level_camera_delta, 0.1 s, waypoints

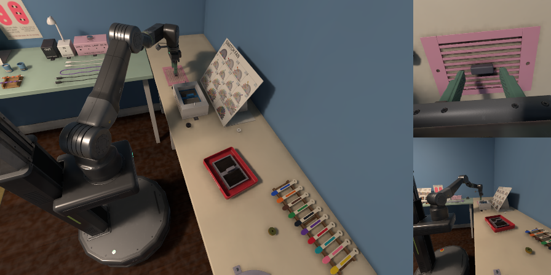R -159 699 1116, 0 100 0, -33 0 94, 57. Base. Camera 749, 5 78 62, 100 -7 0

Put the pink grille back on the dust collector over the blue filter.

R504530501500500500499 B500500500
